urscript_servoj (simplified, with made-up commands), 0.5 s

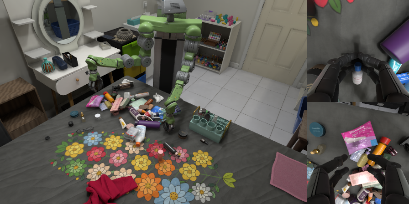R joints 50 4 85 22 123 144 -87, 391 -564 195, 0 0 -100, -94 33 0, 47, tips 19 -32 146, 18 31 146, -18 32 147, -18 -32 146. L joints -13 22 48 17 33 -105 94, 604 73 23, 0 0 -100, -68 -74 0, 0, tips 18 6 145, 18 -5 145, -18 -14 146, -18 15 147. Torso joints 422. Base. Camera 1723 72 1163, -78 -9 -62, -13 99 3
right: servoj([0.8714, 0.0671, 1.4775, 0.3916, 2.1538, 2.5086, -1.5260])
right: rq_move(160)
right: set_thumb([0.019, -0.032, 0.146])
right: set_index([0.018, 0.031, 0.146])
right: set_middle([-0.018, 0.032, 0.147])
right: set_ring([-0.018, -0.032, 0.146])
left: servoj([-0.2331, 0.3872, 0.8315, 0.2984, 0.5770, -1.8325, 1.6371])
left: rq_move(255)
left: set_thumb([0.018, 0.006, 0.145])
left: set_index([0.018, -0.005, 0.145])
left: set_middle([-0.018, -0.014, 0.146])
left: set_ring([-0.018, 0.015, 0.147])
set_torso([0.422])
set_base([0.000, 0.000, 0.0000])

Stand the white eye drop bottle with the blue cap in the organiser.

left: servoj([-0.2328, 0.3571, 0.9853, 0.2708, 0.6455, -1.9700, 1.7047])
left: set_thumb([0.018, 0.001, 0.142])
left: set_index([0.018, 0.003, 0.141])
left: set_middle([-0.018, -0.001, 0.141])
left: set_ring([-0.018, 0.000, 0.141])
set_base([0.000, 0.000, -0.0001])
